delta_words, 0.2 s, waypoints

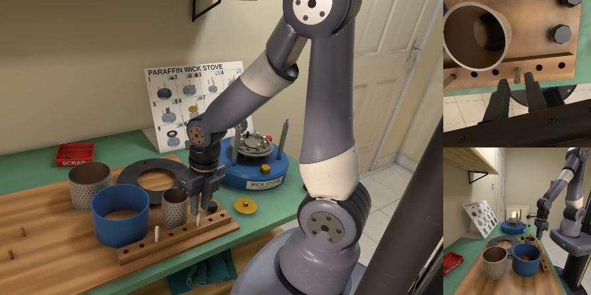R 2 558 629, 0 100 0, 73 0 69, 23. Base. Camera 650, 5 51 86, 99 -10 0

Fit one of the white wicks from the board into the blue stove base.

R left 1 down 14 close 2
